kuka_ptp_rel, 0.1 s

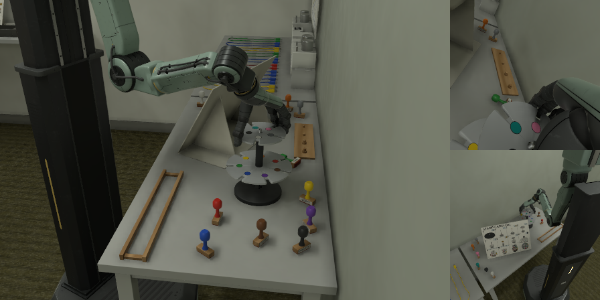R joints 3 7 102 37 -98 -66, 519 102 191, -1 2 -100, 30 95 1, 115, tips 20 -20 143, 27 133 144, 6 131 147, -16 127 145. Torso joints 825. Base. Camera 1007 -879 728, -46 75 -47, 86 52 0

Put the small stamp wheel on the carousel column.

PTP_REL {A1 0.19, A2 -0.03, A3 0.03, A4 0.05, A5 -0.11, A6 -0.14}
